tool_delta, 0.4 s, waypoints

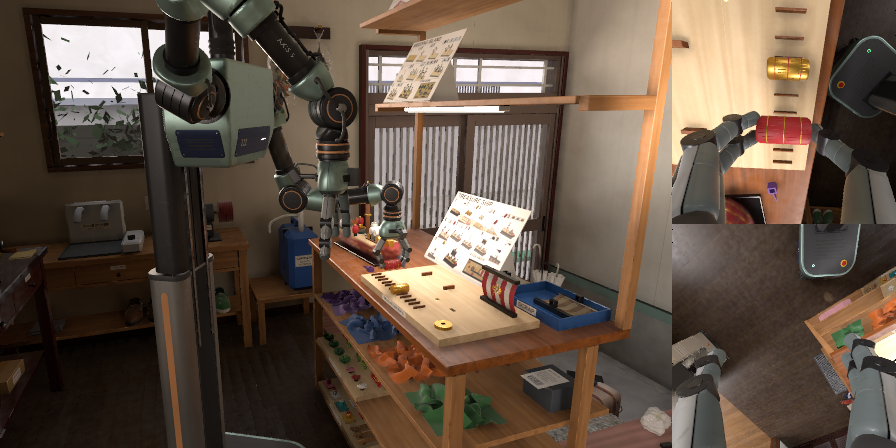R -7 231 830, 0 100 0, 20 0 98, 126, tips 0 -75 146, 12 74 147, -12 74 147. L 178 489 1463, 1 100 1, -94 1 -33, 51, tips 0 34 145, 12 -34 147, -12 -34 146. Base. Camera 593, 0 24 97, 100 1 0

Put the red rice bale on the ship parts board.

R500500500500500500500 L508502505499501500485t500489498i500509499m500509498 B500500500
